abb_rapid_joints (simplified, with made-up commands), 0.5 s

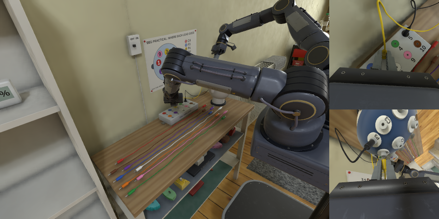R joints 26 50 24 59 -3 77 -60, 590 -244 260, -2 59 -81, -77 50 38, 10. L joints 15 74 25 70 -21 15 -48, 674 46 69, 43 -52 -74, -77 -64 0, 10. Torso joints 555. Base. Camera -1 703 577, 66 -56 -50, -68 -73 -9
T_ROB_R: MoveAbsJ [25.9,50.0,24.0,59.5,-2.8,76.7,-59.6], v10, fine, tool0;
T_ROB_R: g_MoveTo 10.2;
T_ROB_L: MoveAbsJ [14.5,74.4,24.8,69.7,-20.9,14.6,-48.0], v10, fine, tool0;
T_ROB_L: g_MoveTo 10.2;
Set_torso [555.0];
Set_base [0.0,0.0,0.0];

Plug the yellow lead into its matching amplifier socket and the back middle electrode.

T_ROB_R: MoveAbsJ [26.4,50.0,23.9,61.0,-2.9,75.5,-60.0], v20, fine, tool0;
T_ROB_R: g_MoveTo 0.0;
T_ROB_L: MoveAbsJ [14.8,75.8,24.8,68.8,-21.2,14.5,-48.5], v20, fine, tool0;
T_ROB_L: g_MoveTo 0.0;
